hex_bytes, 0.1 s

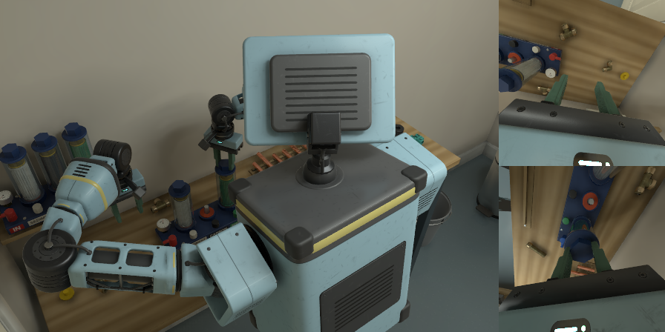R -99 969 1095, -1 100 0, -91 -1 42, 36. L -348 924 849, -1 100 0, -83 -1 -56, 52. Base. Camera 1190, -1 67 75, 100 2 0

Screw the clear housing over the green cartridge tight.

7FE8008057FE7FBA91BB0800800800800800800873800800800
